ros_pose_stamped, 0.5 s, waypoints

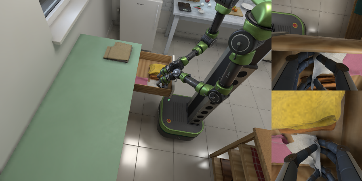R 340 -53 52, 10 0 -99, -99 1 -10, 0, tips 0 -7 141, 12 11 145, -12 10 145. L 341 39 51, 10 0 -99, 99 0 10, 0, tips 0 5 142, 12 -9 145, -12 -9 145. Base. Camera 558 920 1190, 0 -58 -82, -99 -13 9
right_pose: {position: {x: 0.3398, y: -0.0534, z: 0.0518}, orientation: {x: -0.704, y: 0.708, z: -0.037, w: 0.037}}
right_gripper: {position: 0.0002}
right_thumb: {thumb_x: 0.0000, thumb_y: -0.0065, thumb_z: 0.1414}
right_index: {index_x: 0.0115, index_y: 0.0111, index_z: 0.1447}
right_middle: {middle_x: -0.0115, middle_y: 0.0104, middle_z: 0.1445}
left_pose: {position: {x: 0.3408, y: 0.0387, z: 0.0515}, orientation: {x: 0.708, y: 0.704, z: 0.036, w: 0.039}}
left_gripper: {position: 0.0000}
left_thumb: {thumb_x: 0.0000, thumb_y: 0.0055, thumb_z: 0.1419}
left_index: {index_x: 0.0115, index_y: -0.0088, index_z: 0.1451}
left_middle: {middle_x: -0.0115, middle_y: -0.0086, middle_z: 0.1451}
base: {forward: 0.0000, left: 0.0000, turn_left: 0.000}

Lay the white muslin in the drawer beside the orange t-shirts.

right_pose: {position: {x: 0.3305, y: -0.0550, z: 0.0442}, orientation: {x: -0.705, y: 0.709, z: -0.025, w: 0.025}}
right_gripper: {position: 0.0000}
right_thumb: {thumb_x: 0.0000, thumb_y: 0.0027, thumb_z: 0.1370}
right_index: {index_x: 0.0115, index_y: 0.0015, index_z: 0.1409}
right_middle: {middle_x: -0.0115, middle_y: 0.0009, middle_z: 0.1403}
left_pose: {position: {x: 0.3319, y: 0.0388, z: 0.0442}, orientation: {x: 0.708, y: 0.705, z: 0.025, w: 0.026}}
left_thumb: {thumb_x: 0.0000, thumb_y: -0.0053, thumb_z: 0.1368}
left_index: {index_x: 0.0115, index_y: 0.0023, index_z: 0.1401}
left_middle: {middle_x: -0.0115, middle_y: 0.0026, middle_z: 0.1402}
base: {forward: 0.0001, left: 0.0001, turn_left: 0.000}
